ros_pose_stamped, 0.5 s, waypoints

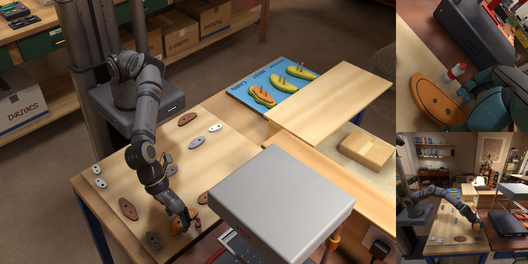R 636 -224 34, 0 0 -100, 100 6 0, 47, tips 13 9 105, 17 69 106, 3 69 105. Base. Camera 1124 -552 916, -56 47 -69, 66 75 -2
pose: {position: {x: 0.6358, y: -0.2237, z: 0.0341}, orientation: {x: 0.684, y: 0.730, z: 0.002, w: 0.000}}
gripper: {position: 0.0471}
thumb: {thumb_x: 0.0128, thumb_y: 0.0094, thumb_z: 0.1046}
index: {index_x: 0.0175, index_y: 0.0692, index_z: 0.1055}
middle: {middle_x: 0.0031, middle_y: 0.0690, middle_z: 0.1050}
base: {forward: 0.0000, left: 0.0000, turn_left: 0.000}

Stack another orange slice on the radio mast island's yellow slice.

pose: {position: {x: 0.6348, y: -0.2226, z: 0.0243}, orientation: {x: 0.684, y: 0.730, z: 0.002, w: 0.000}}
gripper: {position: 0.0476}
thumb: {thumb_x: 0.0129, thumb_y: 0.0087, thumb_z: 0.1046}
index: {index_x: 0.0177, index_y: 0.0686, index_z: 0.1056}
middle: {middle_x: 0.0031, middle_y: 0.0689, middle_z: 0.1052}
base: {forward: 0.0000, left: -0.0001, turn_left: 0.000}
